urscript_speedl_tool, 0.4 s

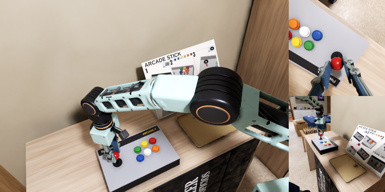R -184 694 443, 0 100 -1, -29 -1 -96, 33. Base. Camera 817, -7 67 74, 100 10 0

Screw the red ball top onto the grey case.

speedl(in_tool([0.000, -0.001, 0.001, 0.00, 0.01, 0.58]), a=5)
rq_move(208)
set_base([0.000, 0.000, 0.000])
